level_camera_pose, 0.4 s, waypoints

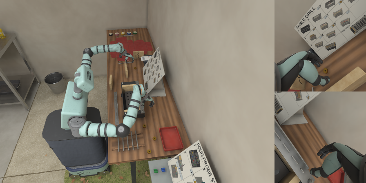R 74 1018 838, -14 98 -11, 96 16 23, 40, tips 13 13 105, 20 65 105, 6 66 105. L -79 1034 1419, 0 100 -1, -97 -1 -26, 41, tips 13 -14 104, 20 -69 105, 5 -67 105. Base. Camera 2026, 0 72 70, 100 0 0
R519754460486598489596516523040t500500500i500500500m500500500 L480759605500600499403499474041t500500500i500500500m500500500 B500500500

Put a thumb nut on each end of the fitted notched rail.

R525763436493599492589510545040t500501500m499500500 L491774616500600500403500477036t501496500i500505500m500503500
